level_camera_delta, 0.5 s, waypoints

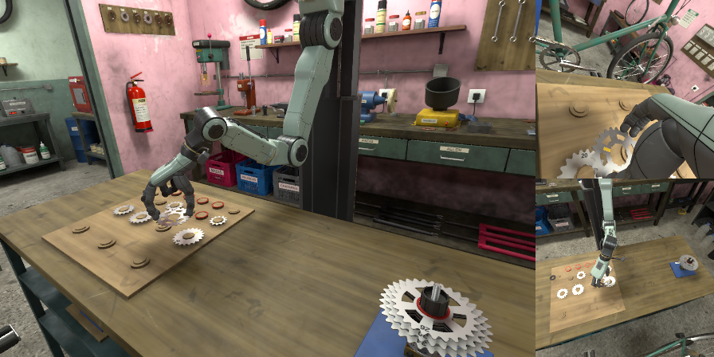R -280 362 706, -2 100 1, -100 -2 -9, 70, tips 20 13 149, 30 101 150, 8 104 150, -14 52 67. Base. Camera 450, -2 37 93, 100 5 0

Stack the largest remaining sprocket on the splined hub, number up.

R626472402500439499485t501506500i500500500m500495499r500499501 B500500500
